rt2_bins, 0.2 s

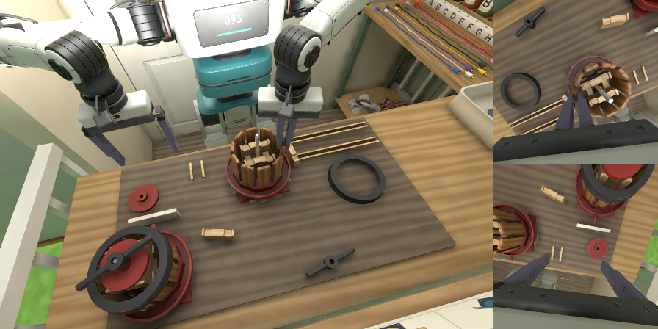R 400 -300 219, 0 0 -100, 0 -100 0, 128. L 456 47 195, 0 0 -100, -34 -94 0, 10. Base. Camera 788 -118 664, -53 10 -84, 26 96 -5

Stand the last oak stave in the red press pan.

0 128 128 128 128 128 128 0 128 128 127 128 128 128 255 128 128 128
